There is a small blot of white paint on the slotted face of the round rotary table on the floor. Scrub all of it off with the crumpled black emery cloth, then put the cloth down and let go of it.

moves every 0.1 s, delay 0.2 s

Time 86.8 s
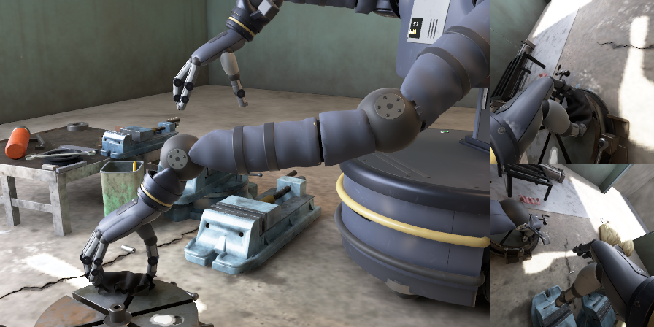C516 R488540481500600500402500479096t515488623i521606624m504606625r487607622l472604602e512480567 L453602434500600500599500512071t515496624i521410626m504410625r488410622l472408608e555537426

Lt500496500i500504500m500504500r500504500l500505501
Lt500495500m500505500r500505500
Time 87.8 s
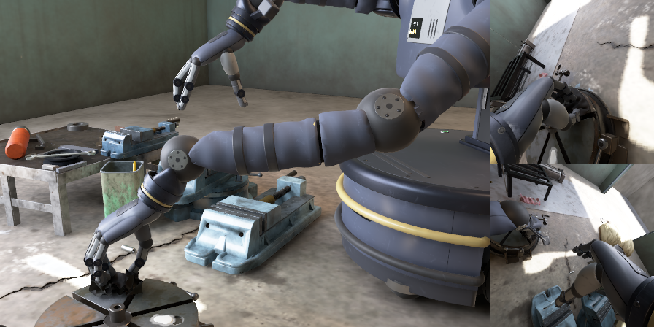C516 R488540481500600500402500479096t515488623i521606624m504606625r487607622l472604602e512480567 L453602434500600500599500512019t517463620i521432624m504426624r488424622l472422609e555537426

Lt499514503i500493501m500496500r500496500l500497500
Lt499518503i500490501m500493501r500492500l500493500
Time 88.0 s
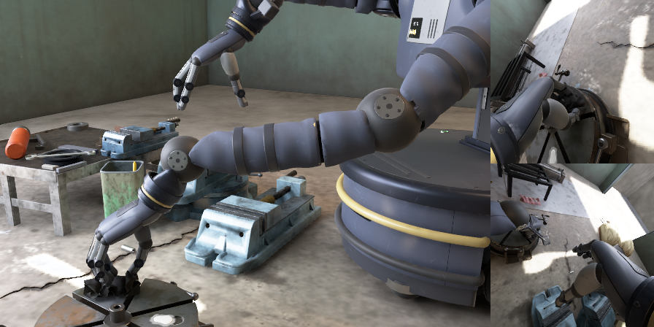C516 R488540481500600500402500479096t515488623i521606624m504606625r487607622l472604602e512480567 L453602434500600500599500512020t516466622i521432624m504429624r488429622l472427609e555537426

Lt499515502i500492501l500494500
hold
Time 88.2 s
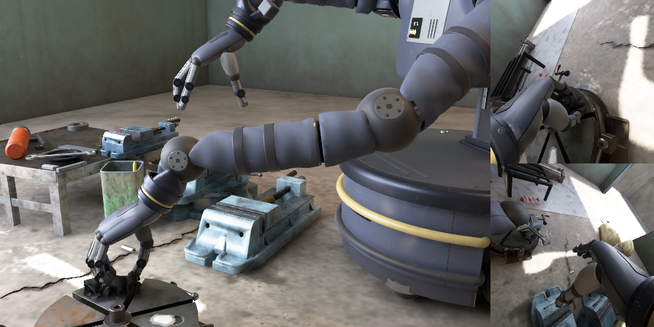C516 R488540481500600500402500479096t515488623i521606624m504606625r487607622l472604602e512480567 L453602434500600500599500512036t515477624i521426625m504425625r488424622l472422609e555537426

Li500498500m500499500
hold
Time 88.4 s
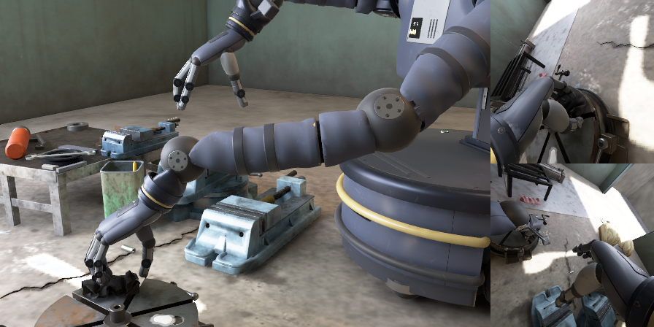C516 R488540481500600500402500479096t515488623i521606624m504606625r487607622l472604602e512480567 L453602434500600500599500512047t515484625i521423626m504422625r488421622l472420609e555537426

Lt500498500i500501500r500504500l500503500
Lt501493500i500504500m500502500r500507500l500506500
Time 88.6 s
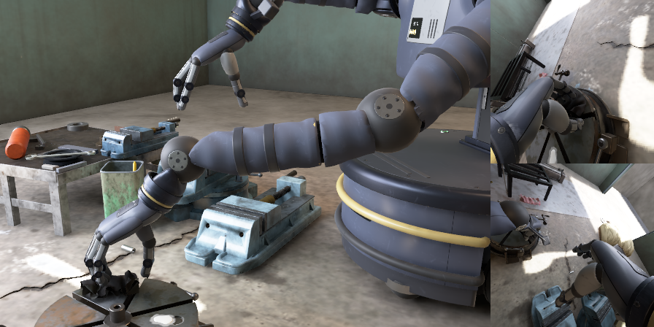C516 R488540481500600500402500479096t515488623i521606624m504606625r487607622l472604602e512480567 L453602434500600500599500512048t515485625i521422626m504422625r488421622l472419609e555537426

Lt500497500i500503500r500502500l500502500
Lt500493499i500504500m500503500r500504500l500504500
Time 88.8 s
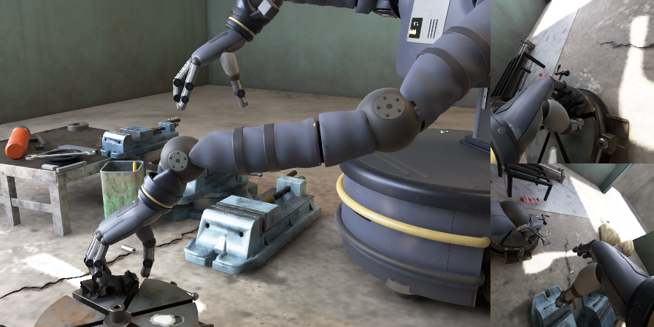C516 R488540481500600500402500479096t515488623i521606624m504606625r487607622l472604602e512480567 L453602434500600500599500512045t515482625i521423626m504422625r488425622l473423609e555537426

Lt500499500m500504500r500501500l500501500
Lt500496500i500503500m500501500r500504500l500505500
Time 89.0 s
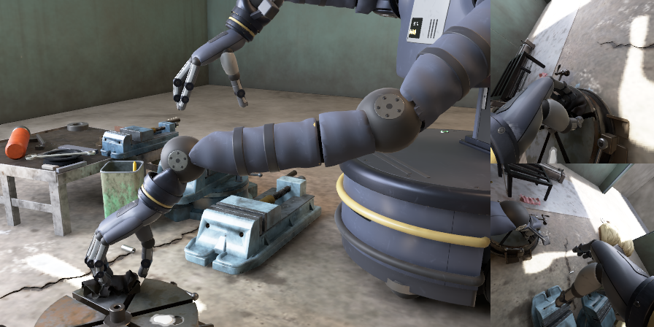C516 R488540481500600500402500479096t515488623i521606624m504606625r487607622l472604602e512480567 L453602434500600500599500512040t515480624i521425626m504424625r488426622l473424609e555537426

Lt500499500i500503500m500503500r500502500l500502500
Lt500495499i500504499r500505500l500505500
